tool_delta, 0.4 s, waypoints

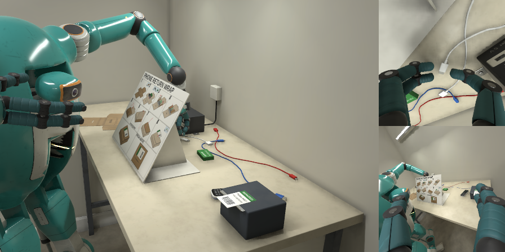R -236 136 548, 54 9 84, 80 27 -54, 126, tips 0 -75 146, 12 74 147, -12 74 147. L -20 469 1266, 11 99 -5, 38 1 92, 27, tips 0 23 129, 12 -21 131, -12 -22 131. Base. Camera 497, 0 32 95, 100 -1 0

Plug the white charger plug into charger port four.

R500500500 L500507519500497526496t500498501i500502499m500502499 B500500500
